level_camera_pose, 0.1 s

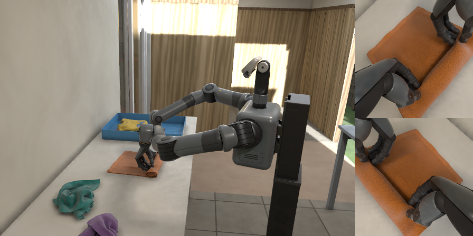R -106 763 1705, 49 87 -8, -87 47 -16, 9, tips 18 35 123, 25 60 125, 6 61 124, -14 59 121. L -126 764 1538, 50 86 -7, 79 -49 -38, 6, tips 17 -37 123, 25 -59 125, 6 -59 125, -14 -59 121. Base. Camera 1605, 1 30 95, 100 -3 0
R474691676549587492413547484009t500500500i500500500m500500500r500500500 L469691635550586493579451462006t500500500i500500500m500500500r500500500 B500500500

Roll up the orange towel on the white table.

R472691677545589493411543485020t499492500i501505500m500504500r499505500 L467691635546589494581455462020t500509501i500495500m500495500r500495500
